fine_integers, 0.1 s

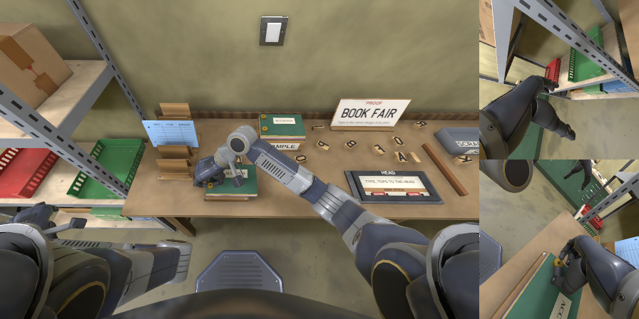R 377 103 58, 0 0 -100, -16 99 0, 7, tips 18 31 107, 18 63 109, 6 45 69, -10 42 62, -22 40 56. L 227 543 85, -7 34 -94, -85 -51 -13, 96, tips 15 12 123, 21 -106 124, 4 -106 125, -13 -107 122, -28 -104 102. Base. Head 0 56. Camera 105 1 628, 56 0 -83, 0 -100 0
37676,10336,5848,2529,-31286,-11,746,1825,3143,10664,1788,6269,10909,609,4508,6901,-991,4209,6165,-2195,4044,5643,22738,54346,8459,-24985,13758,3253,9600,1508,1198,12309,2108,-10566,12424,399,-10619,12530,-1252,-10690,12154,-2812,-10438,10222,0,0,0,13,9773

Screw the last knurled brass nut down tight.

37494,10388,5754,2551,-31276,-4,1203,1922,2835,10559,1698,6673,10816,609,4508,6824,-993,4206,6165,-2172,4046,5657,22690,54347,8470,-24982,13755,3250,9600,1508,1198,12309,2108,-10564,12424,399,-10618,12530,-1252,-10691,12154,-2812,-10437,10222,-7,6,1,12,9769
